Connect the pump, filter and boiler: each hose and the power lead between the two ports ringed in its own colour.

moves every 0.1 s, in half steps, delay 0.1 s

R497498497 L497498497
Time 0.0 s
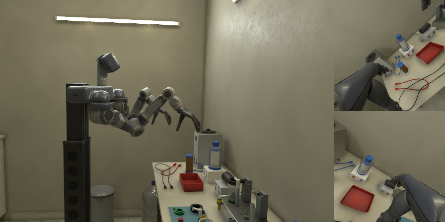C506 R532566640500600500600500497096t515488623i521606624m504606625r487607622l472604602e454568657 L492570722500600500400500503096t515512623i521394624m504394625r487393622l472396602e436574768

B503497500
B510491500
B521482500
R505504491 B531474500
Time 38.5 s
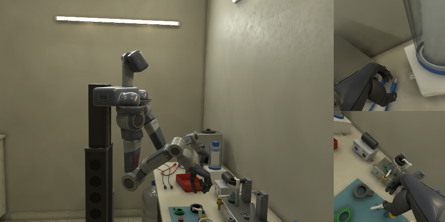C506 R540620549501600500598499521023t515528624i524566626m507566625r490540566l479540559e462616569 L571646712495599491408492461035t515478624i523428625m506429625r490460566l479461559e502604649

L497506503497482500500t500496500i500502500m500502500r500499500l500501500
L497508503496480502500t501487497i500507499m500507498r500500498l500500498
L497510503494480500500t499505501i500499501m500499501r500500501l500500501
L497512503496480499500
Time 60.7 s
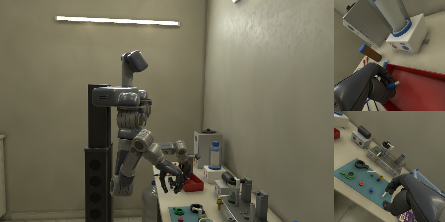C506 R507607517501600500599499513023t515528624i524566626m507566625r490540566l479540559e452615546 L533644661493600503461500408012t515469625i524442626m506442626r490460566l479461559e449597614

Lt503474490i497511495m499511493r500500497
Lt503473489i497513495m499513493l501500497
Lt503474489i498514495r500500497l501499497
Lr500500497
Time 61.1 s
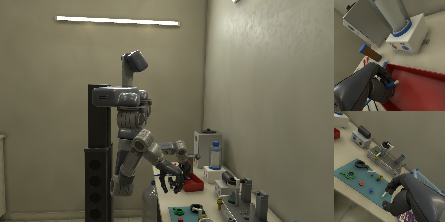C506 R507607517501600500599499513023t515528624i524566626m507566625r490540566l479540559e452615546 L533644661493600503461500408009t515466624i523442625m506443625r490460563l479461556e449597614

L497496503l501499498
L497490503r500500497l500500498
L499482502
L499472502r500499497l500500498
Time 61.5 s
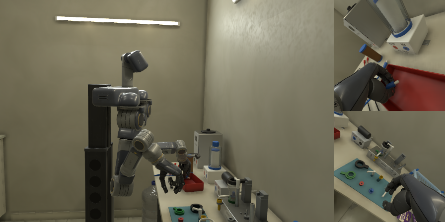C506 R507607517501600500599499513023t515528624i524566626m507566625r490540566l479540559e452615546 L532643661493600503461500408009t515466624i525442625m506442625r490460560l479460554e449597614

L499468502
L499472502
L496480502r500499498l500499499
hold
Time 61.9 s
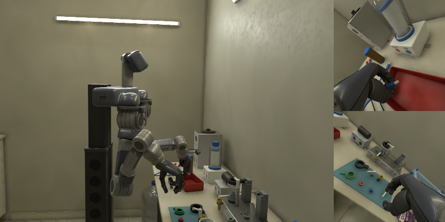C506 R507607517501600500599499513023t515528624i524566626m507566625r490540566l479540559e452615546 L532636661493600503462500408009t515466624i525442625m506442625r490459558l479460552e451595612

L499498502
hold
Lr499499499l500499499
L499488502
L497466500
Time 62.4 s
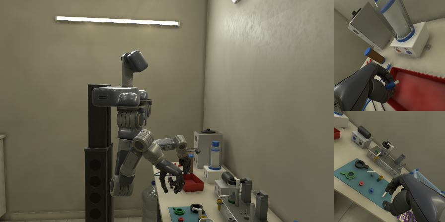C506 R507607517501600500599499513023t515528624i524566626m507566625r490540566l479540559e452615546 L532635661493600503461500408009t515466624i525442625m506442625r490458556l478458551e451595612

L500442494498498499500
L503422484498494499500
L508412470498490496500
L512410455497484495500
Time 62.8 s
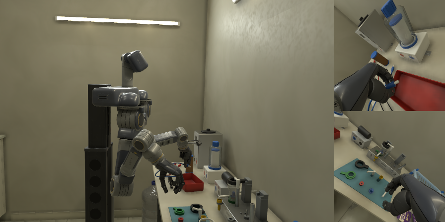C506 R507607517501600500599499513023t515528624i524566626m507566625r490540566l479540559e452615546 L534620657495600501465499406009t515466624i525442625m506442625r489457556l478458551e455590607

L518418439498478493500e529446457
L523432425498474490500e523446461
L525460416499472489500e516458472
L526496412499470489500
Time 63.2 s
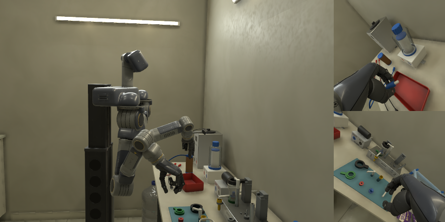C506 R507607517501600500599499513023t515528624i524566626m507566625r490540566l479540559e452615547 L538606644501600500481500402009t515466624i525442625m506442625r489457556l478458551e460581600

L525534413498472490500
L521566426498474490500
L522586440498478490500e513510506
L523594451498482493500e520510507
